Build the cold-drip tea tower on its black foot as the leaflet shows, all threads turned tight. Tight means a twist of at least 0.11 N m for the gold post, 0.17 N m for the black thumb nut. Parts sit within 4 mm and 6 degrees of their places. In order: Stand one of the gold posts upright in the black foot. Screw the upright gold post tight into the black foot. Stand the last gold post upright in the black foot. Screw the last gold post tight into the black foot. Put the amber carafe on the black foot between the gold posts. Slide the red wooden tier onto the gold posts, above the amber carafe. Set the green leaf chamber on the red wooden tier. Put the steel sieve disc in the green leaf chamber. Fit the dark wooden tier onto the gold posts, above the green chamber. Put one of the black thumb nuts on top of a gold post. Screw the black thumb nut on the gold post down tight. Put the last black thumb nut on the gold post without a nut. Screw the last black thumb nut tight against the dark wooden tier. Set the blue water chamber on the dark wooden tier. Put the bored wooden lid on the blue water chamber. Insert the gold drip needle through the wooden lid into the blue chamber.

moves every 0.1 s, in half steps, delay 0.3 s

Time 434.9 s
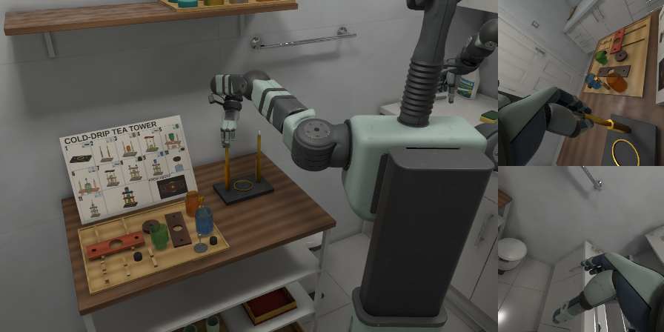C532 R652616545500600500501500600081t513490603i518589604m503590605r489590602e699570475 L480668559501600500521500598006t512472604i520453606m506454605r491465550e507602525

L500498496500504500500t501491497i499507497m499503498r500500499
Lt501490497i498508497m499504498r500500498
Lt501491498i498507498
L503496496500496500500t501496499i499503499m500501499r500499500
L503498496500492500500t501500500i500499500m500499500r500500502
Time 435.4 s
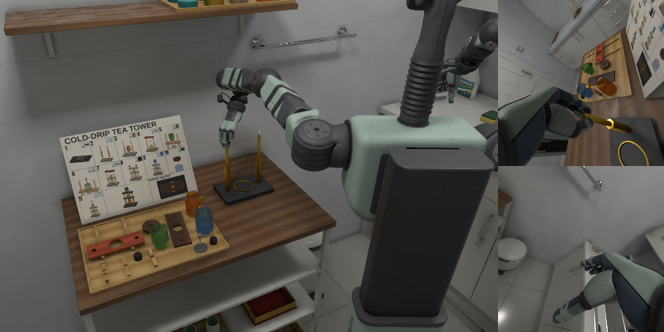C532 R652616545500600500501500600081t513490603i518589604m503590605r489590602e699570475 L480668559501600500538500592004t512470604i520453605m505454605r492465550e512603528

L502498495500490500500t500501500
L500498496500490500500t500501500i500499500m500499500
L500498496500490500500t500501500m500498500
L500498496501490502500t500502499i500498499m500497500
L501500497503466501500t500505500i500494500m500494501
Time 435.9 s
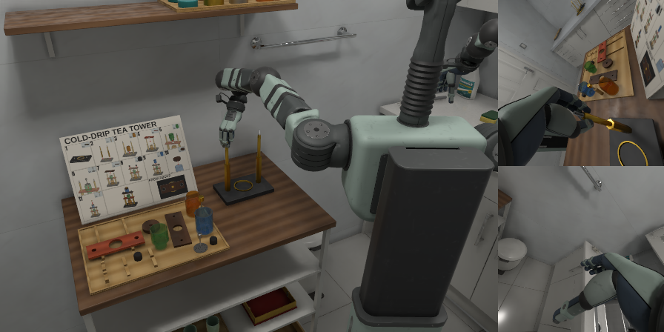C532 R652616545500600500501500600081t513490603i518589604m503590605r489590602e699570475 L480668559501600499532500595008t512472604i520451606m505453605r492465551e511601527

L501500497503430501500t501505500i500494500m500493500r500501502
L500498496500406500500r500501503
L498498496500394500500t501501501r500501504
L498498496501386502500
L500498496501384502500
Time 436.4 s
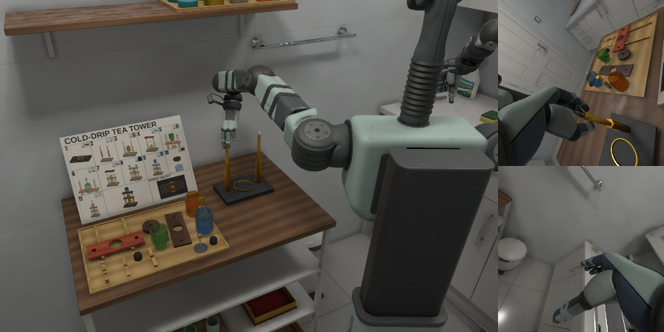C532 R652616545500600500501500600081t513490603i518589604m503590605r489590602e699570475 L480668559501600500498500600018t512477604i520445605m505446605r492466552e507600525

L501498497501386502500
L501498497501386502500
L501498497501388502500
L501498497501386502500
L500498496502386504500
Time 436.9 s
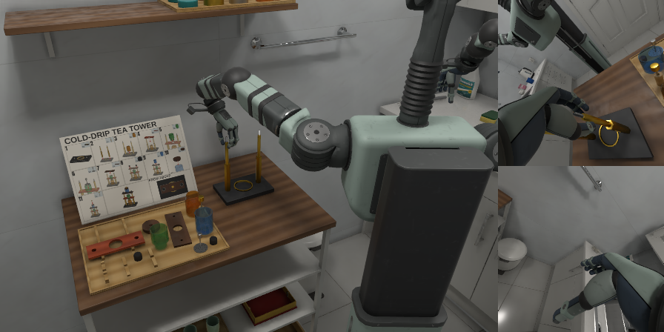C532 R652616545500600500501500600081t513490603i518589604m503590605r489590602e699570475 L480668559501600500414501552020t513477605i520444605m505444605r492466555e492598514

L500498496504386503500
L501498497503386501500e461472403
L502498499503384501500
L501498497501386502500
L501498497502388504500
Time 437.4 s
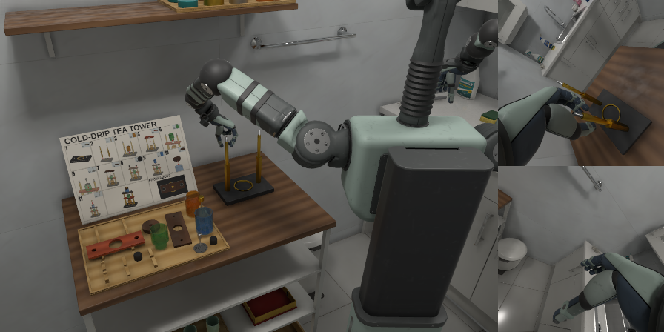C532 R652616545500600500501500600081t513490603i518589604m503590605r489590602e699570475 L481668559501600500416500445020t513477605i520444605m505444605r492466555e477585489

L502498499504388503500e521456488
L500496500504388503500e554430533
L501496502503386501500
L503498501503390501500
L502498499503394501500
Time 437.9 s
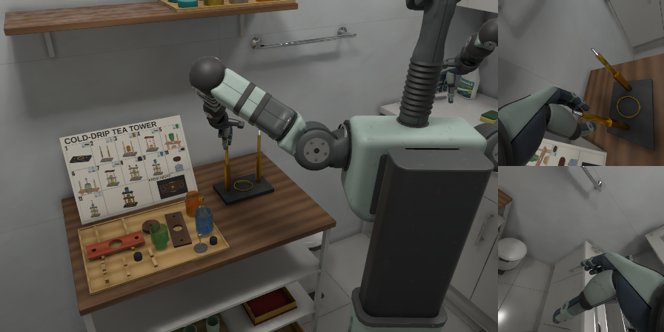C532 R651616544500600500501500600081t513490603i518589604m503590605r489590602e699570475 L481669559501600499491499400020t513477605i520444605m505444605r492466555e476580477

L502498499503394501500
L502498499504392500500
L502498499503388501500
L499498498503386501500
L499498498503386501500
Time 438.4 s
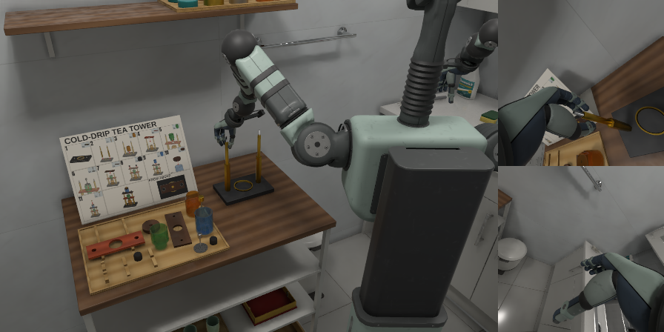C532 R652616545500600500501500600081t513490603i518589604m503590605r489590602e699569475 L481669559501600499584499445020t513477605i520444605m505444605r492466555e498569501

L499498498501386502500
L500500496501386502500e564566571
L500500496501390502500e573570566
L499498498501398502500e571578558
L502496499502406499500
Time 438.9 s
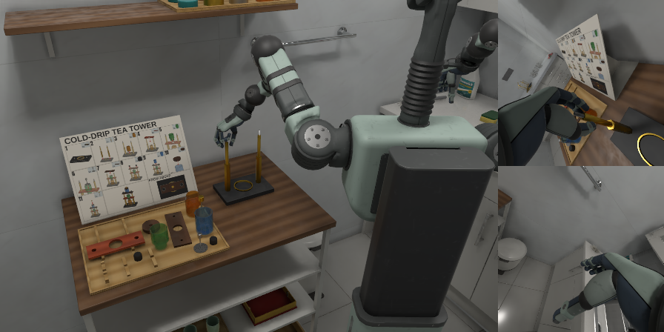C532 R652616545500600500501500600081t513490603i518589604m503590605r489590602e699569475 L481668559501600499594500533020t513477605i520444605m505444605r492466555e512578517

L502498499504408498500e533598539
L503500501504406498500e511590526
L502496499500420500500
L502496495497456499500
L502498495499486498500
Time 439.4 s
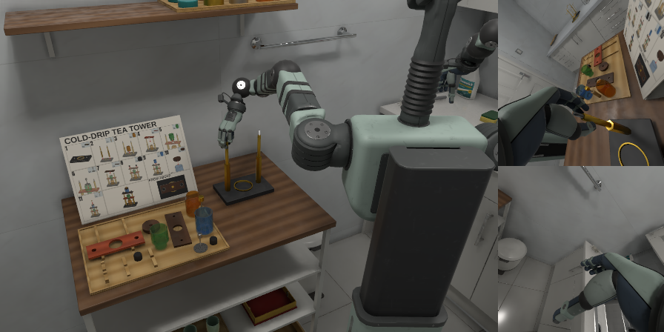C532 R652616545500600500501500600081t513490603i518589604m503590605r489590602e699569475 L480668559500600500533500594020t513477605i520444605m505444605r492466555e526598530

L502498495
hold
Lt500495500i500503500m500502501
L501500497500506500500t500494500i500505500m500504501
L502500495500510500500t500494500i500505500
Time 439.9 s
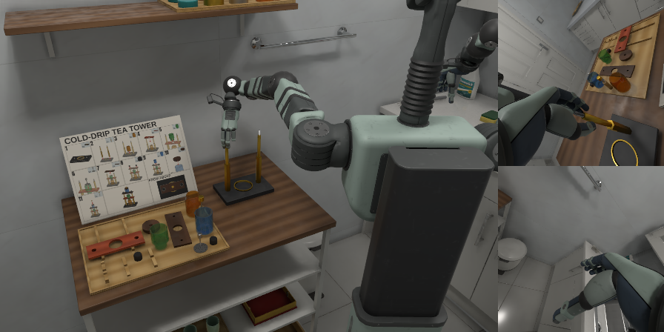C532 R652616545500600500501500600081t513490603i518589604m503590605r489590602e699570475 L480668559500600499505501600020t513477605i520444605m505444605r492466555e525607532

L502500495502510499500t500495500i500505500m500506500
L503500496502508499500t500497499i500501500m500501499
L500498496500510500500t501492497i499502499m500502498r500500499
L500500496500526500500t501488496i499504498m500503498r500500497
L497500495500558500500t501486495i499506498m500505498
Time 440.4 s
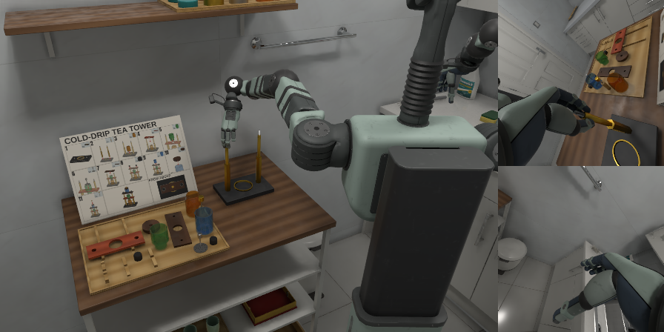C532 R652616545500600500501500600081t513490603i518589604m503590605r489590602e699570475 L481668559501600500511500599009t513471605i520450606m505450605r492466555e525605532

L496498493500586500500t501485494i499506497m500505498
L497498490498602501500i499507497r500500498
L498498492498610501500t501484494i499507498m500504499r500500498e479398453
L499498494500614500500m500503499r500500498e482404446
L499498494500612500500r500500498
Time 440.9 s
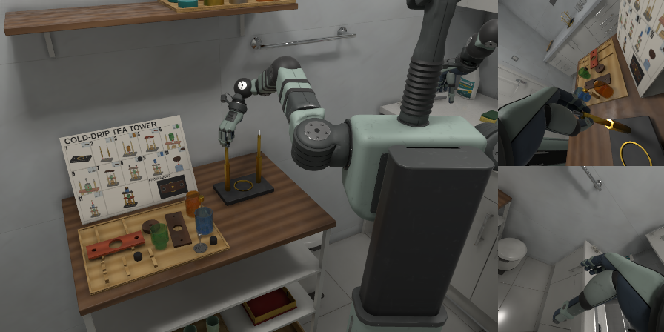C532 R652616545500600500501500600081t513490603i518589604m503590605r489590602e699570475 L481669559501600499563500578004t513469604i520451604m505454603r492466552e524589527

L497498495499614498500t501485494r500500498
L496498496499616498500
L496498497499614498500i498509497m500503498r500499498
L498498496500612500500
L498498496500610500500
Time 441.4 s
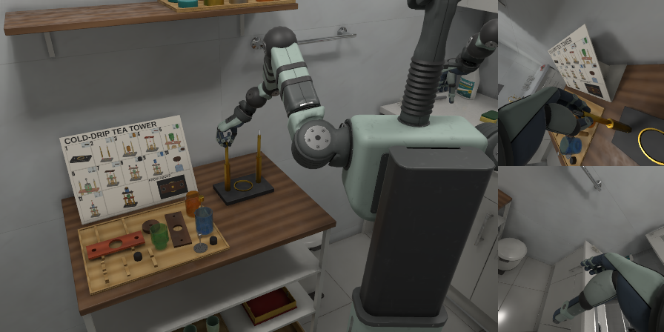C532 R652616545500600500501500600081t513490603i518589604m503590605r489590602e699569475 L481669559501600499600499497003t513468604i520451605m505454604r492466549e519572516

L499498498500608500500t500488496i498508497r500499499
L497498499498608501500t500490497i498507497m500502499
L499498498497610499500t500492497r500499499
L502498499497612499500t500490496
L502498499499614498500t500489496m500503499e444542477
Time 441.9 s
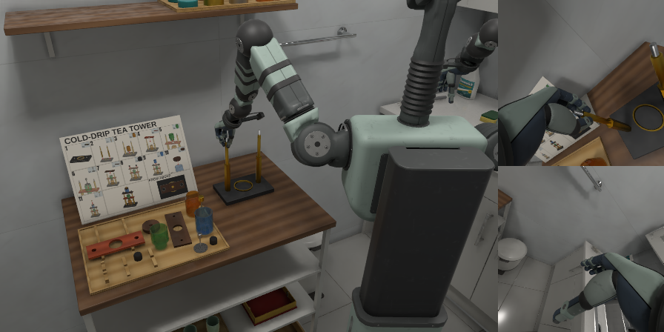C532 R652616544500600500501500600081t513490603i518589604m503590605r489590602e699569475 L481669559501600499544499410003t513468604i520451605m505454603r492465547e498564494

L502498499500616500500
L504498498500616500500t500487495i498508497
L505498497498616501500t500486495i498509497m500504498
L506498499497616499500
L505498497497616499500
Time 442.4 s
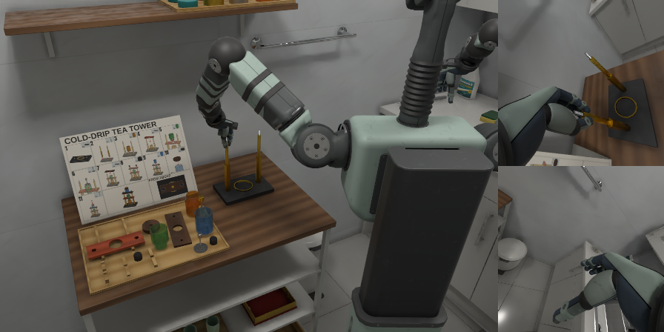C532 R651616545500600500501500600081t513490603i518589604m503590605r489590602e699570475 L481669559500600500448500415004t513468604i520451605m505454603r492464546e485574491

L506498495499616498500t500485494
L506498495497614499500
L506498495497616499500
L506498495497612499500
L505498493497614499500e543558559
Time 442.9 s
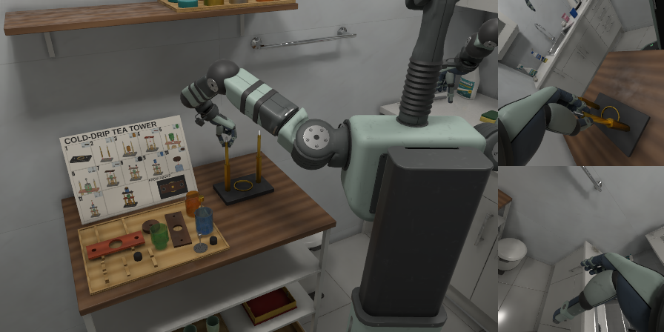C532 R651616545500600500501500600081t513490603i518589604m503590605r489590602e699570475 L480669560500600501400500502003t513469604i519451605m505454603r492464546e484594505

L505498493497614499500e554528556
L505498493497616499500e562508552
L504498494498614501500e563494545
L504496494498610501500
L503496492498584501500
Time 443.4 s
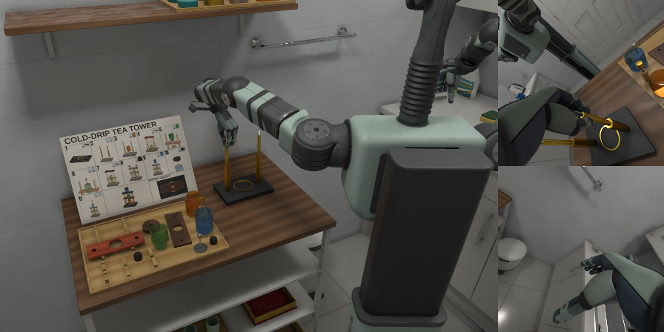C532 R652616545500600500501500600081t513490603i518589604m503590605r489590602e699570475 L480668560501600501440500580003t513469604i519451605m505454603r492464546e491605516

L501496493498556501500e536492518
L501496493498538501500
L501496493500534500500e527496513
L501498493500534500500
L501500493500532500500e538496514
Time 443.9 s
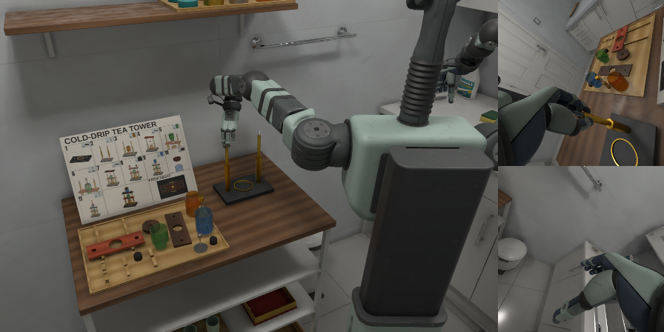C532 R652616545500600500501500600081t513490603i518589604m503590605r489590602e699570475 L480668559501600500515500599004t513469604i519451605m505454603r492464546e505603525

L502498495500526500500e550492520
L502496495500514500500
hold
hold
hold
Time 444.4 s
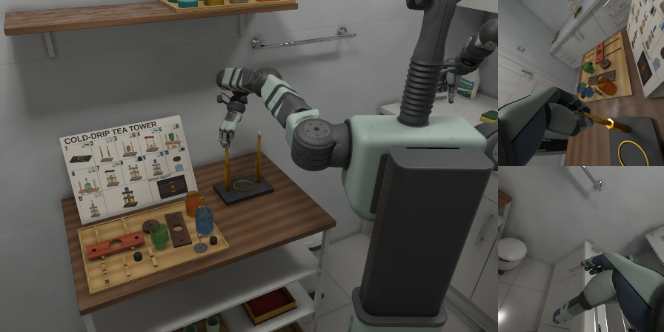C532 R652616545500600500501500600081t513490603i518589604m503590605r489590602e699570475 L480669559501600499539500592003t513469604i519451605m505455603r492464546e514602528

L501496493501494502500t500492497i500504498m500502499
L501496493501490502500t500499500i500501500m500501500
L501498493501488502500t500501500i500499500m500499500
L502498495503486501500
L502498495503488501500i499499500m500498500
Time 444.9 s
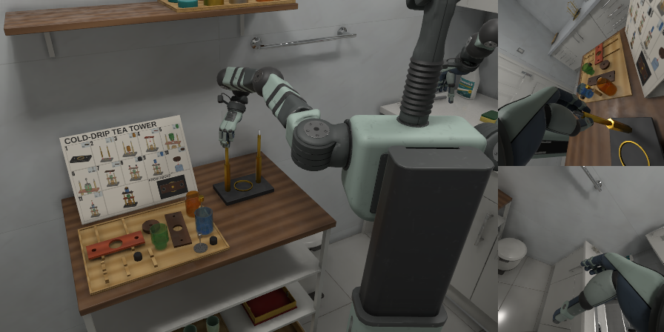C532 R652616545500600500501500600081t513490603i518589604m503590605r489590602e699570475 L480669559501600499538501593005t513470604i520451605m505454603r492464546e513602528

L500498496501484502500t500500499i500498500m500498500
L499500498501456502500t500503499i500495500m500495500
L499498498503424501500t500505499m500494501r500501504
L500496496502402499500t500505500m500494501r500501505
L500498496501392502500m500496501r500500505
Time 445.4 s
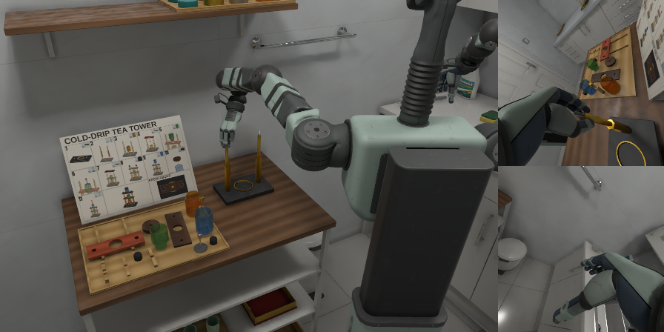C532 R652616545500600500501500600081t513490603i518589604m503590605r489590602e699570475 L480669559500600500519500598010t513473604i520448605m505451603r492464546e510600526

L500498496501388502500t500501501i500499500m500497501r500501505
L501498497501386502500r500501504
L501498497501386502500
L501500497501388502500
L501498497503386501500r500500501
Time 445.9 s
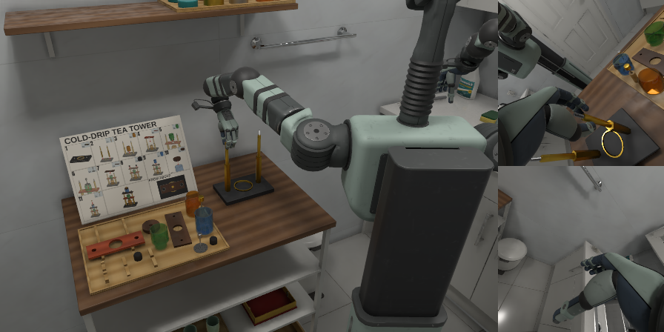C532 R652616545500600500501500600081t513490603i518589604m503590605r489590602e699570475 L480668559501600500431501573020t513477605i520445605m505445605r492466554e494599517

L500498496503386501500
L500498496501388502500
L501498497501386502500
L502498499501386502500e461476403
L501498497504386503500
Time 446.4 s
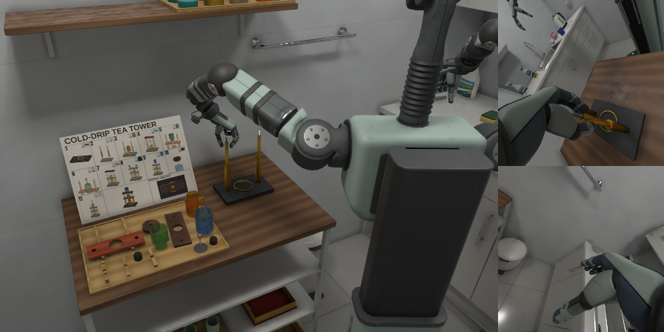C532 R651616544500600500501500600081t513490603i518589604m503590605r489590602e699570475 L481669559501600499402501480020t513477605i520444605m505444605r492466555e481588498

L501498497504388503500
L501498497502388504500e497478453
L500496500501386502500e528448497
L500496500504386503500e557428539
L503498501504388503500
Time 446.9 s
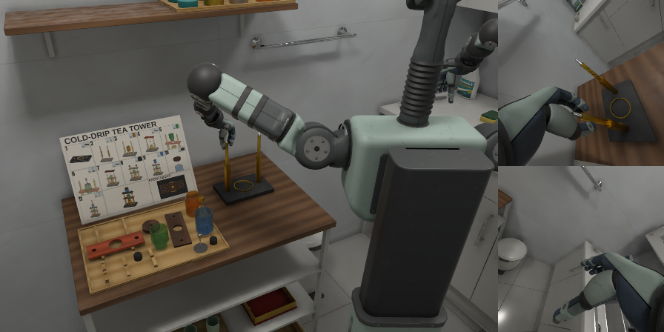C532 R651616544500600500501500600081t513490603i518589604m503590605r489590602e699569475 L482669559501600499465499407020t513477605i520444605m505444605r492466556e474583477

L504498500503388501500
L502496499504392500500
L500498500504392500500
L500498500503392501500
L500498500503388501500
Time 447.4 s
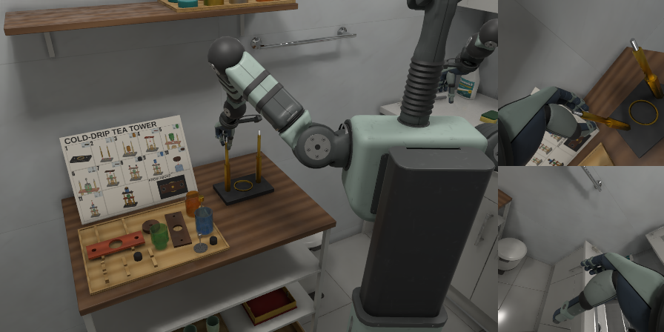C532 R652616545500600500501500600081t513490603i518589604m503590605r489590602e699569475 L482669559501600499552498414020t513477605i520444605m505444605r492466556e486572487

L501498497503386501500
L501498497503386501500
L498498496501386502500
L498500496501384502500e569566571
L501500497500392500500e574570564
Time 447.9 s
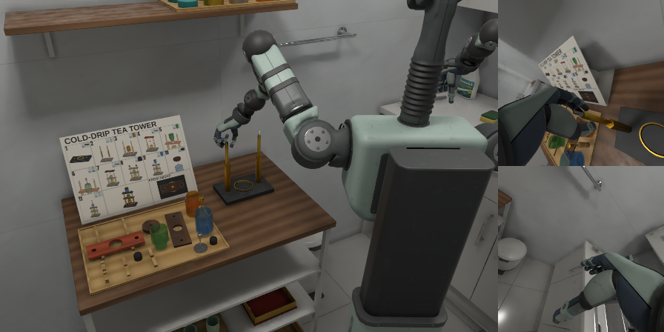C532 R652616545500600500501500600081t513490603i518589604m503590605r489590602e699569475 L481669559501600500600499506020t513477605i520444605m505444605r492466556e509575514

L502496499501402502500e566580556
L502496499503408501500e551592548
L502500499504408498500e535594539
L502500499504408498500e506588521
L501496497500428500500
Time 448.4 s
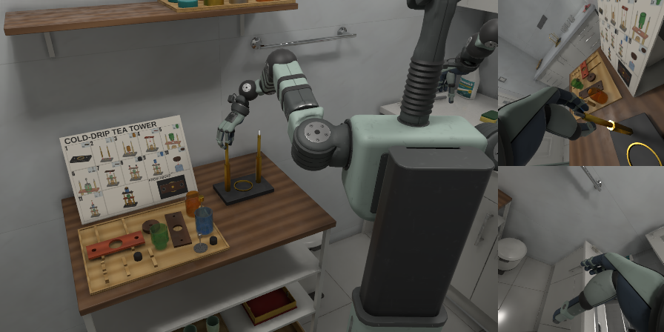C532 R652616545500600500501500600081t513490603i518589604m503590605r489590602e699569475 L480669558500600499553501585020t513477605i520444605m505444605r492466556e525594529

L500496496499464498500
L502498495499490498500
hold
hold
L501500497502504499500t500496499i500503500m500503500
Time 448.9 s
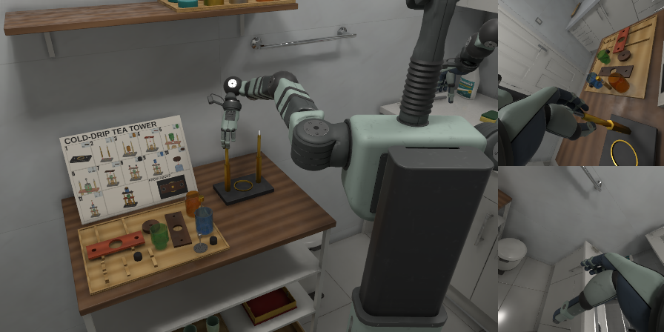C532 R652616545500600500501500600081t513490603i518589604m503590605r489590602e699569475 L480668559500600499506500600020t513477605i520444605m505444605r492466556e525606532

L499500498502508499500t500494499i500504500m500504500
L501500497500510500500t500495500i500504500m500504500
L501498497500510500500t500497500i500505500m500504500
L501498497500510500500t500497500i500505500m500504500
L500498496500516500500t500499500i500501500m501500500
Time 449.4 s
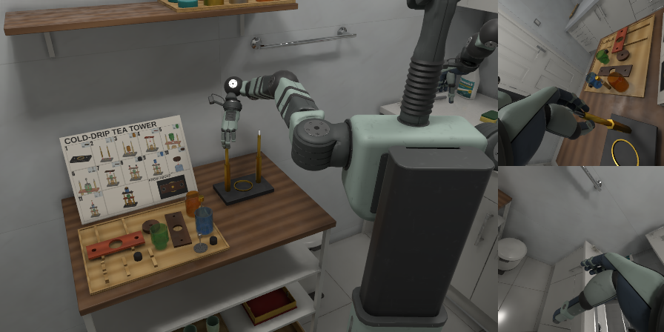C532 R652616545500600500501500600081t513490603i518589604m503590605r489590602e699569475 L480669559501600500509500600013t513473604i520447605m505447605r492466556e525606532

L500500496500544500500t501493498i500503499m500502499r500500499
L497500495500576500500t501490497i499503498m500503498r500500497e502422481
L499498494498598501500t501492498m500503499
L500498496500608500500i499503499
L500498496500612500500t499491497i500504499m500502500r500500498e489404452
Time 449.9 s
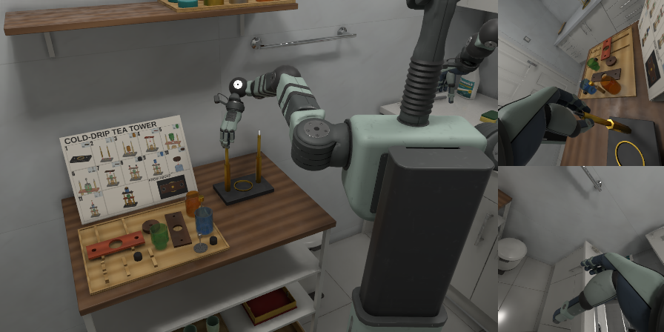C532 R652616545500600500501500600081t513490603i518589604m503590605r489590602e699569475 L480669559500600500534500594007t513470604i520451605m505451604r492466555e527602531

L500498496499610498500t498490496i499506498m500502499r500500498
L500498496499610498500t498489496i499507498m500503499r500500498
L498500496500608500500t499488496m500504498r500500498
L498498496500610500500t499487495i499509497m500505497r500500498
L498498496500610500500r500500498
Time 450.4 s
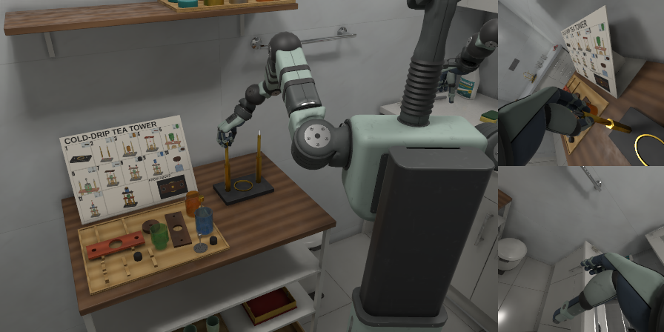C532 R652616544500600500501500600081t513490603i518589604m503590605r489590602e699569475 L481669559501600499599499516004t514468604i520450605m505453604r492466551e522573517

L499498498499612498500r500499498
L499498498497610499500m499506497
L499498498498610501500
L500498500500612500500
L500498500500612500500i498507497r500499499
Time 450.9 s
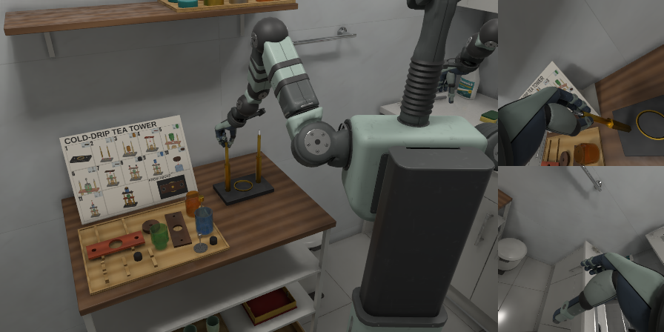C532 R652616545500600500501500600081t513490603i518589604m503590605r489590602e699569475 L481669559501600499568499426004t514468604i521451605m505452604r492465548e508563502

L502498499500612500500
L502498499498612501500
L503498501497614499500
L504498500497612499500
L506498499499612498500e470566530
